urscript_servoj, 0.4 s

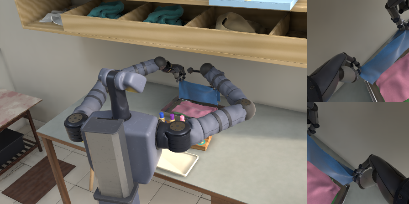R joints 91 51 -78 95 50 -74 55, 668 -296 180, 21 -8 -97, 96 -17 22, 0, tips 16 33 123, 23 44 123, 6 42 123, -10 43 56, -22 42 51. L joints 96 3 -88 56 67 -52 33, 723 -89 174, 21 -7 -97, -86 46 -22, 0, tips 19 -52 119, 23 -63 125, 4 -32 116, -10 -43 56, -22 -42 51. Torso joints 573. Base. Camera -1021 -513 1128, 81 28 -52, 27 -96 -10
servoj([1.5867, 0.8980, -1.3654, 1.6545, 0.8772, -1.2918, 0.9519]) # right
rq_move(255) # right
set_thumb([0.016, 0.033, 0.123]) # right
set_index([0.023, 0.044, 0.123]) # right
set_middle([0.006, 0.042, 0.123]) # right
set_ring([-0.010, 0.043, 0.056]) # right
set_little([-0.022, 0.042, 0.051]) # right
servoj([1.6799, 0.0548, -1.5321, 0.9832, 1.1753, -0.9085, 0.5699]) # left
rq_move(255) # left
set_thumb([0.019, -0.052, 0.119]) # left
set_index([0.023, -0.063, 0.125]) # left
set_middle([0.004, -0.032, 0.116]) # left
set_ring([-0.010, -0.043, 0.056]) # left
set_little([-0.022, -0.042, 0.051]) # left
set_torso([0.573])
set_base([0.000, 0.000, 0.0000])

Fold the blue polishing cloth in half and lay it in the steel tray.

servoj([1.5581, 0.8993, -1.3730, 1.6698, 0.8494, -1.2773, 0.9793]) # right
set_thumb([0.020, 0.069, 0.105]) # right
set_index([0.017, 0.029, 0.116]) # right
set_middle([0.003, 0.029, 0.114]) # right
set_ring([-0.010, 0.044, 0.056]) # right
set_little([-0.021, 0.041, 0.051]) # right
servoj([1.6677, 0.0704, -1.5658, 1.0097, 1.1652, -0.8801, 0.6001]) # left
set_thumb([0.021, -0.072, 0.106]) # left
set_index([0.020, -0.044, 0.118]) # left
set_little([-0.021, -0.042, 0.051]) # left
set_base([0.000, 0.000, 0.0002])
